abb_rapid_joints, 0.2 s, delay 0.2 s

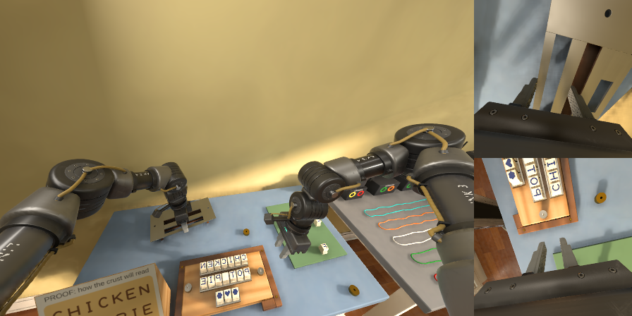R joints 103 42 -116 134 -59 -5 -92, 386 -213 123, 0 21 -98, 100 0 0, 28. L joints 92 5 -126 64 -58 17 -103, 617 132 28, 0 0 -100, 97 24 0, 60. Torso joints 802. Base. Camera 138 -17 660, 83 -16 -54, -19 -98 0
T_ROB_R: MoveAbsJ [102.6,42.0,-115.8,134.5,-59.0,-5.1,-91.6], vmax, fine, tool0;
T_ROB_R: g_MoveTo 27.7;
T_ROB_L: MoveAbsJ [91.7,4.9,-126.1,63.5,-57.7,16.7,-103.4], vmax, fine, tool0;
T_ROB_L: g_MoveTo 59.5;
Set_torso [802.5];
Set_base [0.0,0.0,0.0];

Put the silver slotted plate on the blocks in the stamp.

T_ROB_L: MoveAbsJ [96.4,6.1,-123.5,67.8,-61.4,18.0,-100.1], vmax, fine, tool0;
T_ROB_L: g_MoveTo 49.6;
